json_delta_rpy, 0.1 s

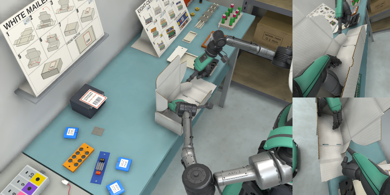R 505 -225 902, -20 -21 -96, 68 68 -29, 0, tips 26 83 87, 26 146 94, 5 40 64, -10 38 59, -21 38 54. L 506 32 867, 1 -2 -100, -67 74 -2, 88, tips 15 5 124, 21 -97 125, 4 -100 126, -12 -98 121, -28 -98 106. Base. Camera 143 902 2062, 35 -56 -75, -85 -52 -1

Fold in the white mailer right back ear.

{"right": {"position": {"x": -9.0, "y": 7.2, "z": 0.0}, "rotation": {"roll": -0.3, "pitch": 0.1, "yaw": -0.4}, "index": {"index_x": 0.9, "index_y": 1.3, "index_z": -1.6}}, "left": {"grip": 0.88, "thumb": {"thumb_x": -0.1, "thumb_y": -5.6, "thumb_z": 0.9}, "index": {"index_x": 0.0, "index_y": 2.2, "index_z": -0.1}, "middle": {"middle_x": 0.0, "middle_y": 6.0, "middle_z": 0.0}, "little": {"little_x": 1.0, "little_y": 2.0, "little_z": 1.0}}}
